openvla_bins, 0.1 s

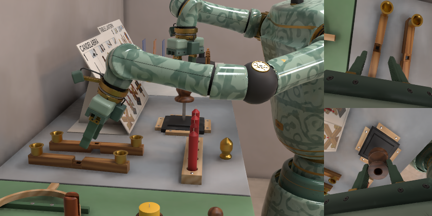R 69 -94 1243, -1 96 29, 78 -17 60, 41. L -173 72 968, -44 83 34, 19 -29 94, 52. Base. Camera 432, 1 -96 -29

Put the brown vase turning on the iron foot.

128 139 131 128 128 128 72 128 128 128 128 128 128 120 128 128 128
